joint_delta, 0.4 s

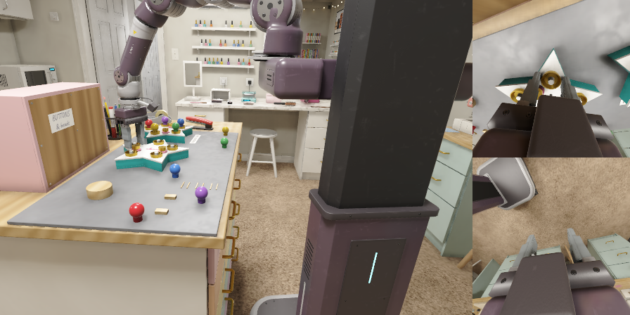R joints 14 21 36 112 0 11 -90, 349 -257 178, 0 0 -100, 98 -22 0, 63. L joints 61 68 17 64 0 31 -6, 293 610 59, 0 0 -100, 82 -58 0, 44. Torso joints 871. Base. Camera -646 351 348, 93 -10 -35, -10 -100 2

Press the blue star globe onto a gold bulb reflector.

R500500500501500500500500 L525360570654501415474500 B500500500
